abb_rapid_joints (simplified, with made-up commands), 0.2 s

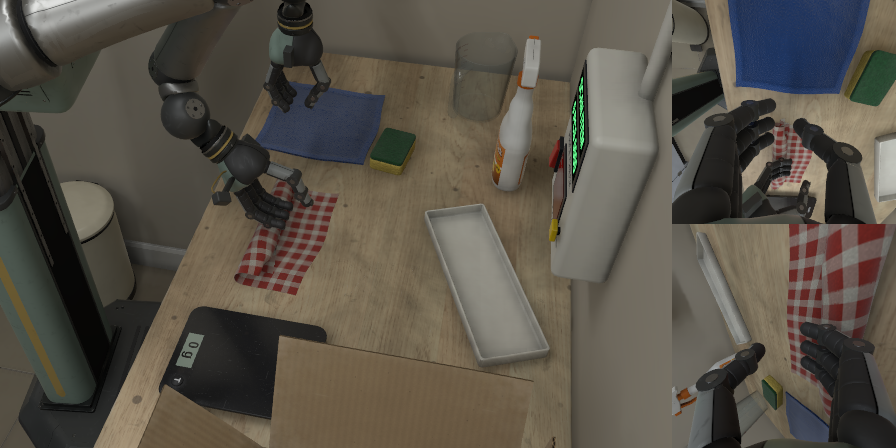R joints 109 -14 -139 133 -81 -40 73, 450 -109 66, 71 -12 -70, -69 13 -72, 41, tips 0 -31 145, 23 27 147, 0 27 146, -23 27 147. L joints 113 25 -113 118 -69 13 -9, 444 95 141, 0 0 -100, 98 -18 0, 21, tips 0 20 145, 23 -18 147, 0 -18 146, -23 -18 146. Torso joints 808. Base. Camera 585 -1013 966, -5 69 -72, 100 7 0
T_ROB_R: MoveAbsJ [109.3,-14.5,-139.2,133.1,-81.2,-40.3,73.5], v10, fine, tool0;
T_ROB_R: g_MoveTo 40.7;
T_ROB_R: Set_thumb [0.0,-31.4,145.4];
T_ROB_R: Set_index [23.0,27.0,146.5];
T_ROB_R: Set_middle [0.0,26.9,146.4];
T_ROB_R: Set_ring [-23.0,27.0,146.7];
T_ROB_L: MoveAbsJ [113.4,25.2,-112.8,118.2,-69.2,12.5,-9.0], v10, fine, tool0;
T_ROB_L: g_MoveTo 20.8;
T_ROB_L: Set_thumb [0.0,20.1,145.1];
T_ROB_L: Set_index [23.0,-18.1,146.6];
T_ROB_L: Set_middle [0.0,-18.4,146.3];
T_ROB_L: Set_ring [-23.0,-18.0,146.4];
Set_torso [807.5];
Set_base [0.0,0.0,0.0];

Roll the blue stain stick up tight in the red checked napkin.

T_ROB_R: MoveAbsJ [108.4,-15.2,-140.1,132.1,-81.4,-40.7,74.2], v20, fine, tool0;
T_ROB_R: g_MoveTo 47.7;
T_ROB_R: Set_thumb [0.0,-31.7,145.4];
T_ROB_R: Set_index [23.0,33.3,147.3];
T_ROB_R: Set_middle [0.0,34.9,147.4];
T_ROB_R: Set_ring [-23.0,33.4,147.5];
T_ROB_L: MoveAbsJ [113.5,25.2,-112.7,118.2,-69.3,12.7,-9.0], v10, fine, tool0;
T_ROB_L: g_MoveTo 21.5;
T_ROB_L: Set_thumb [0.0,20.3,145.2];
T_ROB_L: Set_index [23.0,-17.7,146.5];
T_ROB_L: Set_middle [0.0,-18.9,146.4];
Set_base [0.1,0.0,0.0];
